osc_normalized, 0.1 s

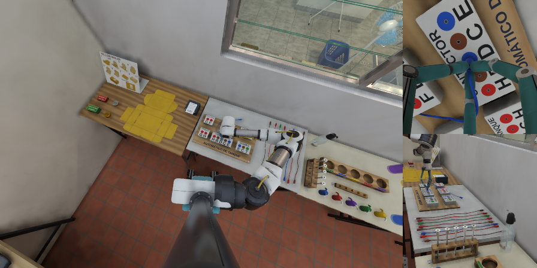R 447 -148 91, 0 0 -100, -21 98 0, 3, tips 0 -8 199, 6 3 199, -7 4 200. Base. Camera 31 -4 1220, 36 3 -93, 8 -100 0

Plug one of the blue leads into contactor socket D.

[-0.003, -0.003, -0.018, 0.000, 0.000, 0.000, 1.00, 0.000, 0.000, 0.000, 0.000, 0.000, 0.000, 0.000, 0.000, 0.000, 0.000, 0.000, 0.000]
